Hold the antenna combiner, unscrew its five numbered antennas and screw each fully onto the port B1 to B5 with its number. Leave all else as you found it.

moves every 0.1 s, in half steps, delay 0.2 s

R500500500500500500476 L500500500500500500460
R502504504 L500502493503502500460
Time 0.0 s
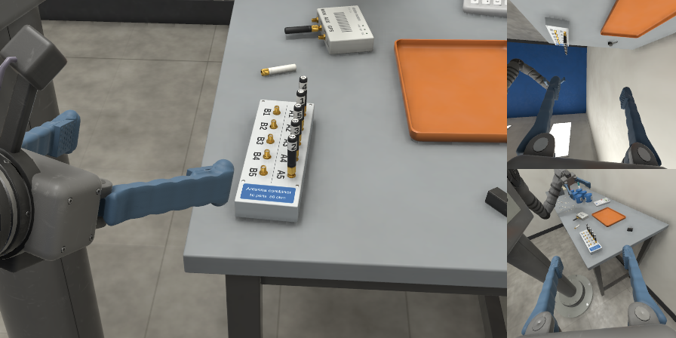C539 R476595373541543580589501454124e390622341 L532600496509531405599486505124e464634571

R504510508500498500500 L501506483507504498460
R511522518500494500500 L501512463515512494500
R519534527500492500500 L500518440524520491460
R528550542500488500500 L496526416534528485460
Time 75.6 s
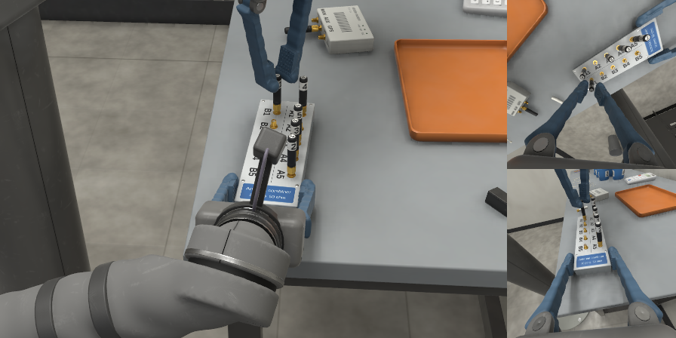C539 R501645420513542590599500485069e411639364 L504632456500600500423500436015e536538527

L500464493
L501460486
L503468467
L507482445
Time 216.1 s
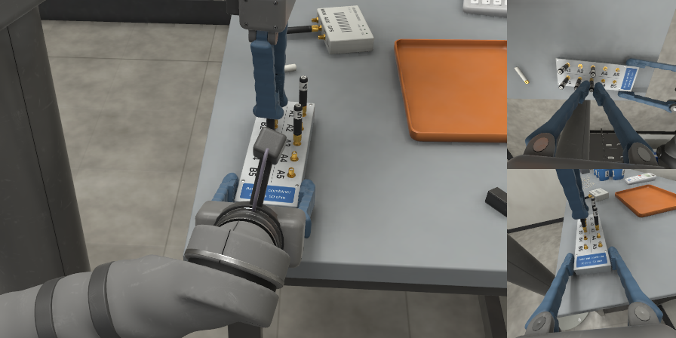C539 R501645420513542590599500485069e411639364 L501632442500600500464500407008e535531509

L500500500500570500500
L500500500500564500500
L500500500500556500500
L500500500500550500500
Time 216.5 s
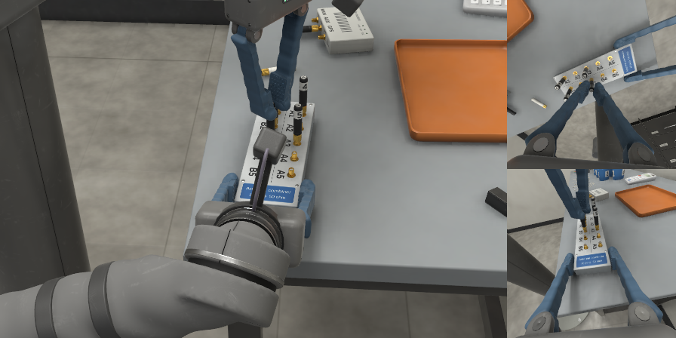C539 R501645420513542590599500485069e411639364 L501632442500600500423500436008e534530508

L500500500500534500500
L500500500500520500500
hold
hold
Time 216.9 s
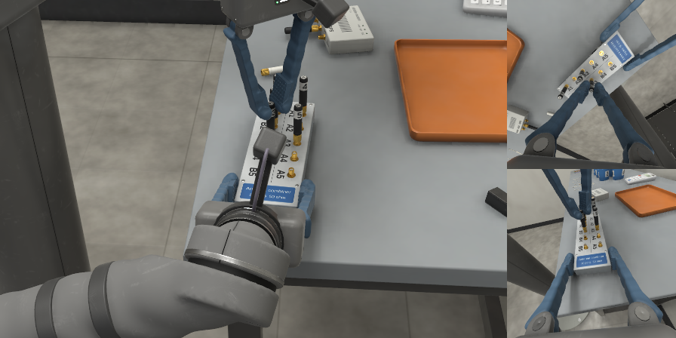C539 R501645420513542590599500485069e411639364 L501632442500600500411500455008e533529508

hold
L500500500500500500510
L500500500500500500506
hold
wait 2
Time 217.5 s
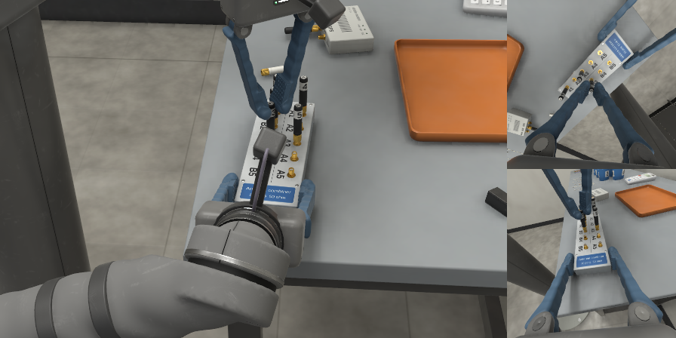C539 R501645420513542590599500485069e411639364 L501632442500600500410500456009e533529508

hold
L500494500
L500480500
L502466501
L507458510
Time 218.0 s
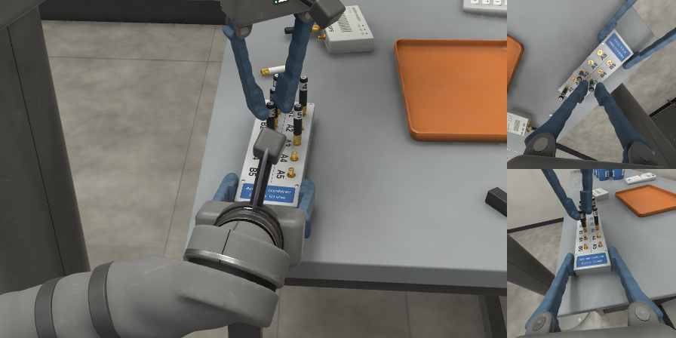C539 R501645420513542590599500485069e411639364 L501631442500600500410500456014e533528508

L517464523
L532478544
L544492558
L546502562e496498578
